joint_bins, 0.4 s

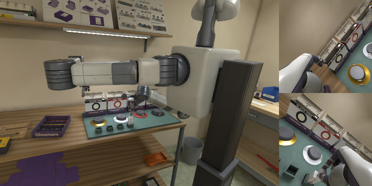R joints 25 -2 -63 106 -25 -110 71, 444 53 117, 13 -5 -99, 94 -32 14, 0, tips 15 35 124, 16 57 125, 6 44 71, -10 40 63, -21 39 57. L joints 81 59 -83 91 89 -52 -6, 619 284 242, 0 -1 -100, -81 58 -1, 96, tips 15 9 124, 24 -103 125, 6 -103 125, -10 -40 66, -21 -39 59. Torso joints 790. Camera -304 657 564, 71 -63 -31, -65 -76 7

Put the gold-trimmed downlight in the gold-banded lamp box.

133 115 145 148 118 105 95 0 128 128 128 128 128 128 128 128 126 128 128 126 128 128 127 118 122 120 134 102 144 160 255 128 128 128 128 128 128 128 128 128 128 128 128 128 128 128 128
